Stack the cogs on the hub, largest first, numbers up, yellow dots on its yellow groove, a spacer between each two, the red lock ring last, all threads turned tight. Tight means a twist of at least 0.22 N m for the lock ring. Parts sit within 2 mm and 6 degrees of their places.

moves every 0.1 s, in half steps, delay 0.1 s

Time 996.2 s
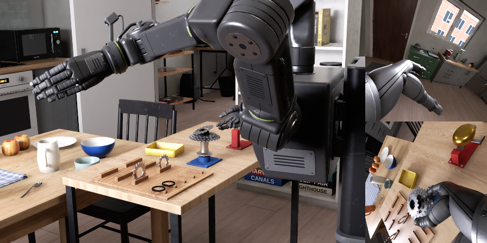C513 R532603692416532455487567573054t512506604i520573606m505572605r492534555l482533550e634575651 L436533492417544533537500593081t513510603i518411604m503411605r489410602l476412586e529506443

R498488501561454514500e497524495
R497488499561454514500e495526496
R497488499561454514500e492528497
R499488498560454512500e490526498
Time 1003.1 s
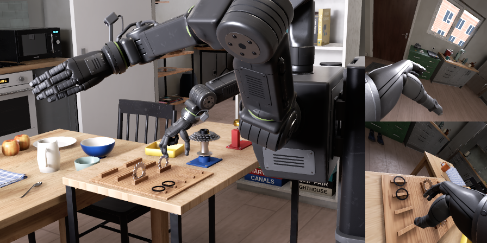C513 R490619635503600501401503490052t512507605i520572606m505572605r492534556l482533550e573552670 L436533492417545533537500593081t513510603i518411604m503411605r489410602l476412586e529506443

R478548439498500505500e440520488
R489538470
R497524490
hold
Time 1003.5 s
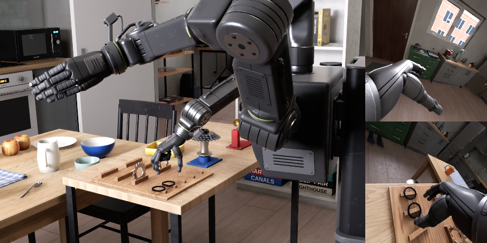C513 R485627624500600500401500490052t512507605i520572606m505572605r492534556l482533550e566555668 L436533492417545533537500593081t513510603i518411604m503411605r489410602l476412586e529506442

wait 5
R503500501
hold
R503500501
hold
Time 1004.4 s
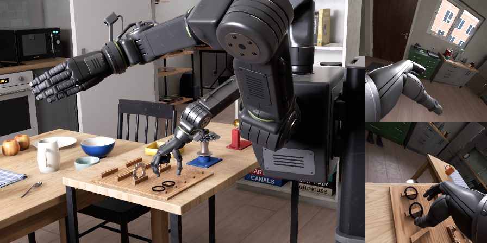C513 R485628625500600500401500490052t512507605i520572606m505572605r492534556l482533550e566556668 L436533492417545533537500593081t513510603i518411604m503411605r489410602l476412586e529506442

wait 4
R502510499
R502524499
R502536499
R503538501
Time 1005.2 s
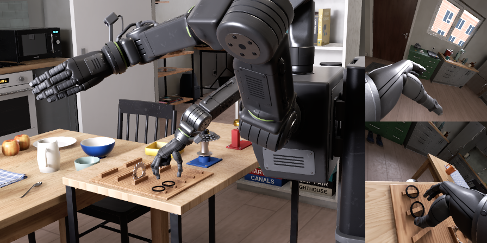C513 R485631625500600500401500490052t512507605i520572606m505572605r492534556l482533550e565557668 L436533492417545533537500593081t513510603i518411604m503411605r489410602l476412586e529506442

R503530501
R503520501
R502510499
hold
